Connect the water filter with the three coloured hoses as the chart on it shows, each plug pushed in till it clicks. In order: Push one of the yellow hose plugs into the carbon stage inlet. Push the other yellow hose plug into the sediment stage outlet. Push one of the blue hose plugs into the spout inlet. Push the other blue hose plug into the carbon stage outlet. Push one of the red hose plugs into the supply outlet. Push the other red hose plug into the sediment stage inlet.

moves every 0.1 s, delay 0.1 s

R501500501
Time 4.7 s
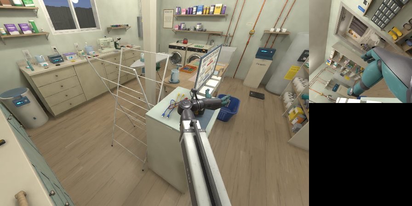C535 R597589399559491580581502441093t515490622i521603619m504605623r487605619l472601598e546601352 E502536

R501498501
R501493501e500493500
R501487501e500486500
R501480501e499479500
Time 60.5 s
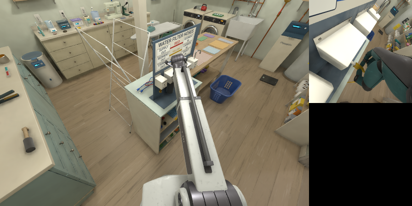C548 R548646431484598488570520568000t519535605i520559603m507532570r492529564l483531556e541595392 E500549

R498498502
R499496501
Rt502514491
R499499502t502517489i502487491
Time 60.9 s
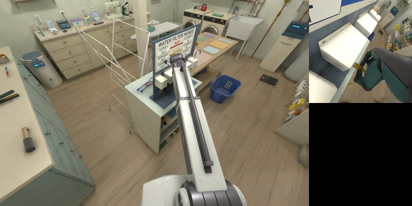C548 R547645432484598488570520568000t519535605i520559603m507532570r492529564l483531556e540594393 E500549

R499502503t503519487i503485489
R499502503t503521485i503483487
Rt504524483i505481486
R500500502t504526480i505480484
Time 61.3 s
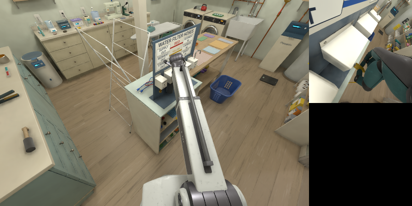C548 R547646433484598488570520568000t518535605i519559603m507532570r492529564l483531556e540595393 E500549

hold
hold
hold
hold
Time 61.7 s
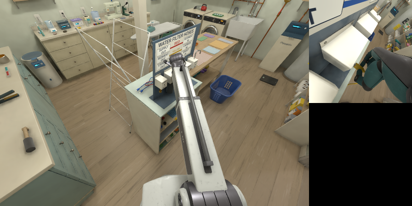C548 R547646433484598488570520568000t518536605i519559603m507532570r492529564l483531556e540595393 E500549

R498500503504504503500
R497501503508509507500
R496501504510510509500
R497500504510509508500
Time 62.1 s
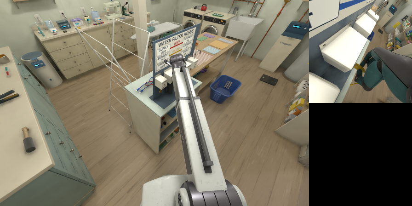C548 R546646433478597494573520565000t518536605i519559603m507532570r492529564l483531556e540595391 E500549

R498499504510508508500
R497500504510507507500
R495499506505507504500
R493499507500507500500
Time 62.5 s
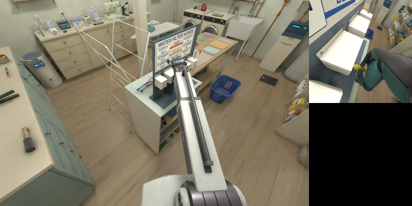C548 R544646434468594511578519559000t515536606i519559603m507532570r492529564l483531556e542598385 E500549

R492500509498506498500
R492501509498504498500t507524480i505479483
R492502509498502499500
R493503509498501499500
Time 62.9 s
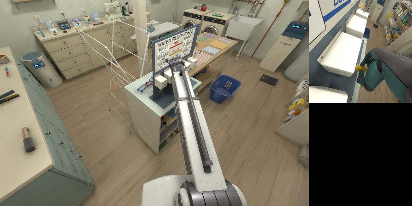C548 R543646436470595513583519552000t511537605i519560604m507532570r492529564l483531556e538597388 E500549

R493502508
R493499506499499499500
R494498505
R494497503
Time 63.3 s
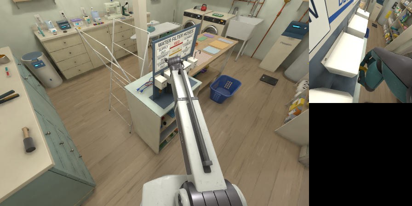C548 R542646437471595511584519551000t510538604i519560604m507532570r492529564l483531556e537597390 E500549

hold
hold
hold
hold
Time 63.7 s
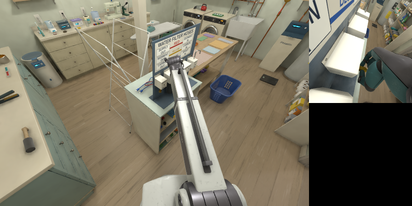C548 R542646436472595511584519551000t510538605i519560604m507532570r492529564l483531556e537597389 E500549

hold
hold
R498498500501495501500
R501498497502492502500t509518486i504482487
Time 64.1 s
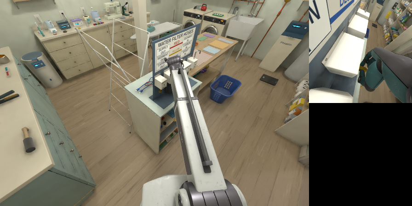C548 R542646436472595511584519551000t510538605i519560604m507532570r492529564l483531556e537597390 E500549

R501498497501494501500t503507496i501493496r500500499l500500501
Rt498500500i500501500r500500501l499500500
R500498499500499500500t498499500r499500500l501500500
R500499499r500500499l501500500
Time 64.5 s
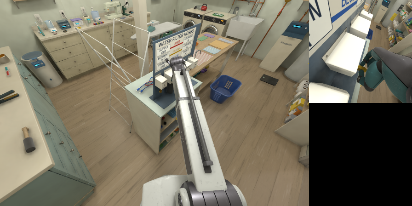C548 R543645435469595510579520558000t511538605i519561605m507532570r492529564l482531557e540597387 E500549

Rt499498500i500500499r500500499
Rt500496500i500502500
Rt500497500
R502501499
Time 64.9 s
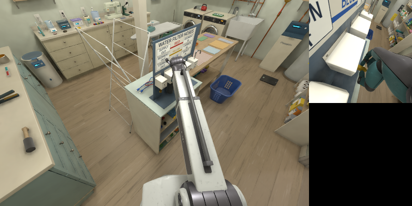C548 R543645435469595510579520558000t510535605i519564605m507532570r492529564l483531556e540597387 E500549

R507504496501496501500t502495501i499504501m500501505r500500503l500500504
R512507492502492501500t504497499i499502500m500502508l500499505
R513507491502492501500t505495499i499504500m500502511r499501509l500501506
R511505493501493501500t504497499i499501500m499502510l500500507
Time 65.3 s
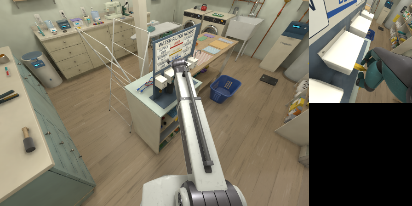C548 R545647433468594509575520563004t512531605i518567605m507533574r492529567l482530559e544598384 E500549

R506503496501496501500t503497500m499502508l500502508
R503501499m500501503r500501503
Rm500501503r500501503l500502504
Rt501500500m500501502r500501503
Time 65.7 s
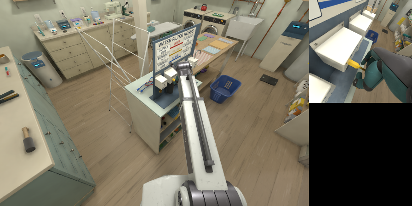C548 R547648431466594509571519568009t517528604i517568605m506535584r491530575l482531567e548600381 E500549

Rl500501502
Rm500501501
Rl500500501
hold
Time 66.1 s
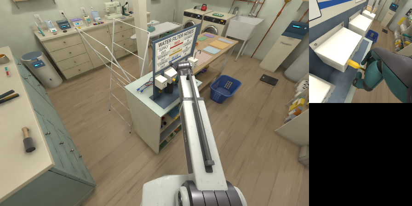C548 R548648431466594509571519568010t517527604i517568605m506536586r491531578l482533570e548600381 E500549

hold
hold
hold
R499501503t500501500i500498500
R498501504t500503499i500497499r500500499
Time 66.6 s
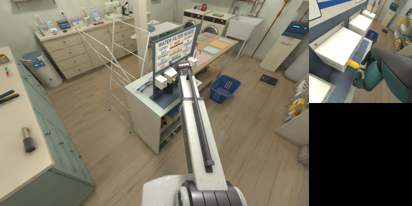C548 R548648431466594509571519568010t517527604i517568605m506536587r491531578l482532570e548600381 E500549

R498501503t501511496i502489495m500499497r500499497l501499498
Rt500502500i500498500m500500501r500500499l500500501
Rt500501501i500497500m500500501
Ri500497501r500501501
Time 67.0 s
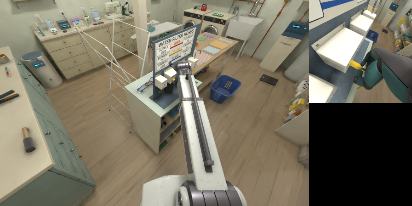C548 R547648432466594509571519568000t518534602i519561603m506536585r492531577l482532569e547600382 E500549

Rt500502501
Rt500504500i501496499
Rt500504500i501495499l501500500
Rt500504500
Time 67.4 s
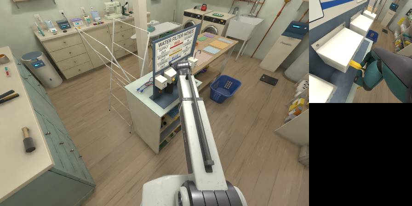C548 R547648432466594509571519568000t518534604i519558604m506536587r492532578l481532571e547600382 E500549

Ri500499499
Rt501510494i502490493m500500498r500499497l501500498
Rt503519486i504482485m500498496r500499496l501499496
Rt504523481i506478480m500498496r500499496l502499496
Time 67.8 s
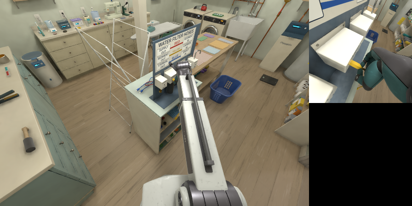C548 R547648432466594509571519568000t518538604i519556603m506536585r492531577l482532569e547600382 E500549

R500498501499501500500i505479481m500498496r500499496l502499496
R499497502499503500500t503523483i505479482m500498496r500499496l502500496
R498497503501504501500m500499496r500499496l501499496
R496497503503505502500m500499496r500499496l501499496
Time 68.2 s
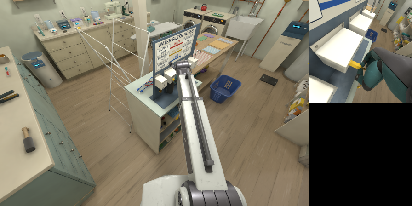C548 R547648432466594509573520565000t518539603i520555603m507533580r492530572l484531563e546600383 E500549

R495498504501504501500t504523482i506478481m500499496r500499496l500499496
R495498504499503499500t504523481i506478480m500499496r500499496
R494499505498502498500m500499496r500499496l500501498
R494500506498501498500m500499496r500500496
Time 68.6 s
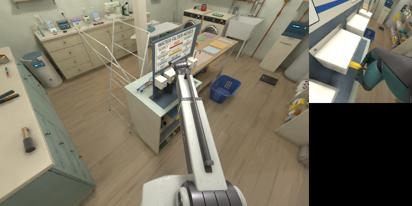C548 R546648433467594512577520561000t517539604i519556603m507532575r492529568l483530559e545600383 E500549

R494501506498500498500m500500497r500500496l500501499
R493502507498500499500m500500498
R493500507498500499500m500501498r500500497
R493498507m500501498
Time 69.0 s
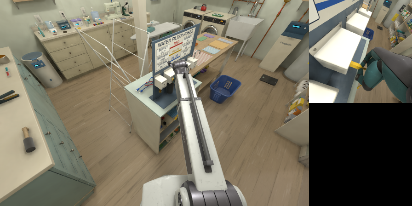C548 R546648433468594510578520560000t517539603i519556603m507532572r492529565l483531557e543600385 E500549

R492497506499499499500
R492496506l501500500
R495496503500497500500
R497496501501495500500t505523482i506478480l500500501
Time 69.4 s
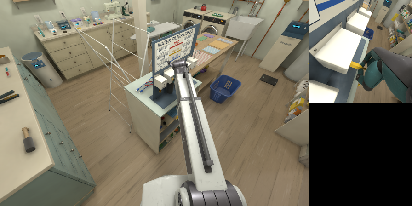C548 R545648433468594509577520560000t516540603i519556603m507533570r492529564l483531556e543599385 E500549

R497497501t504517489i504483486m500500503r499500502l500500502
Rt502505497i501496496m500501507r499501506l500501509
Rt501494501i499506501m500501512r499502512l500501512
Rt501492502i499507501m499503512
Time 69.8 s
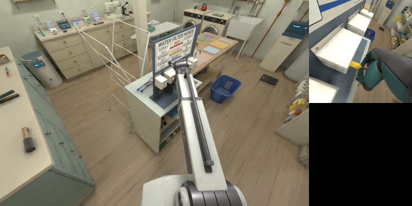C548 R546647432468594509575520563000t516539604i519557604m507533575r492529569l483531561e544599383 E500549

Rt501491502i499507501r500502506
Rt501495500m500503504
Rt500499499m500501503l500501502
Rt500499499i500502500l500501502
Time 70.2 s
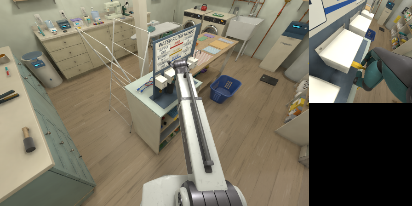C548 R545647432468594509575520563005t518531605i518566605m506536585r492531578l482532569e544598383 E500549

R504502499501498501500i500501500m500500501
R506503498501496501500t500498500
R506503498501496501500t500497500i500501500l500500501
R505503498501497501500
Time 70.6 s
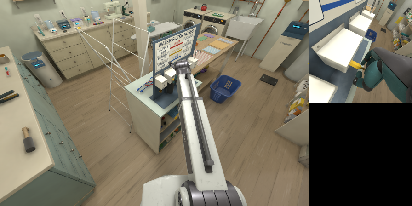C548 R547647432467594508572520566007t518529604i518567605m506536587r492532578l482532570e546599382 E500549

hold
hold
R501500501
hold
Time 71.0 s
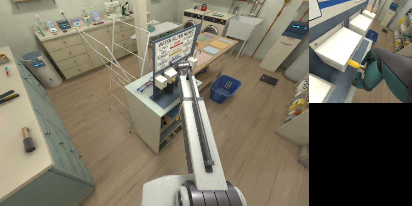C548 R547648431466594509571520568010t518528604i518568605m506536587r492532578l482532570e548600381 E500549

hold
hold
hold
hold
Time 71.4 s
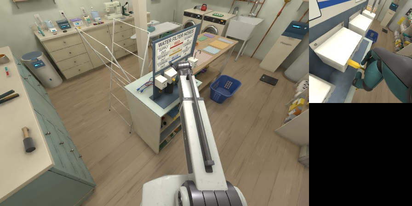C548 R547648431466594509571520567010t518528604i518568605m506536587r492532578l482532570e548600381 E500549

hold
hold
hold
hold
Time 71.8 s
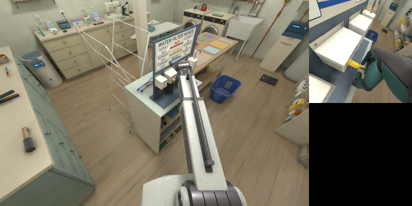C548 R547648431466594509571520567010t518528604i518568605m506536587r492532578l482532570e548600381 E500549

hold
hold
hold
hold
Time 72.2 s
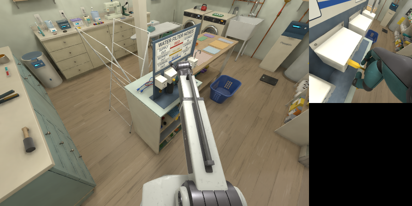C548 R547648431466594509571520567010t518528604i518568605m506536587r492532578l482532570e548600381 E500549

hold
hold
hold
hold
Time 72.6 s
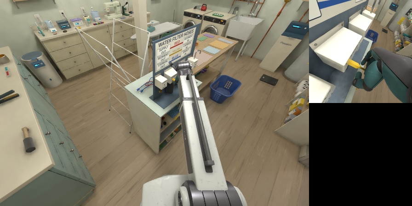C548 R547648431466594509571520567010t518528604i518568605m506536587r492532578l482532570e548600381 E500549

hold
hold
hold
hold
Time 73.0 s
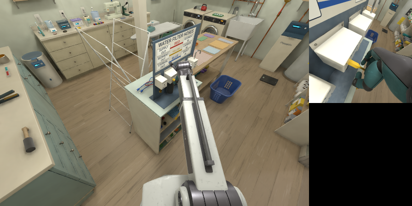C548 R547648431466594509571520567010t518528604i518568605m506536587r492532578l482532570e548600381 E500549

R508488497499501501500i500501500
R516478493498502503500t499496500i499504500
R523477488496505506500i499504500
R525482485494509510500
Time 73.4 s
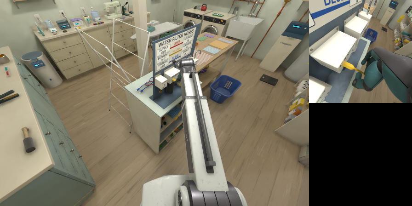C548 R552642429464593508572523565013t517525604i517570605m506536587r492532578l482532570e551596381 E500549

R523491484493511512500
R519500486492511512500
R516507487492511512500
R514509488491512512500
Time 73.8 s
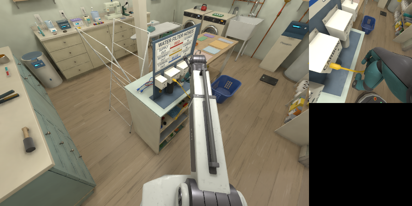C548 R560639423450586505576541550015t517524604i517572605m506536587r492532578l482532570e562590379 E500549

R513511489491512512500
R512512490491511512500
R512514489491511512500
R512514489491512512500
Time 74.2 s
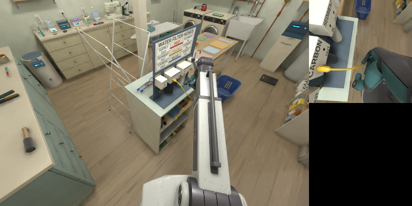C548 R564644417436577505574560531015t517524604i517572605m506536587r492532578l482532570e571593379 E500549

R511515490491512511500
R510516490491512511500
R510516490491512511500
R511517489490511511500
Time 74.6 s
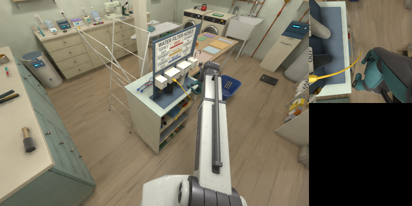C548 R568650413425566509566574509015t517524604i517572605m506536587r492532578l482532570e580599379 E500549

R511517490490511511500
R511518490490512511500
R511518490490512510500
R510519490490511510500
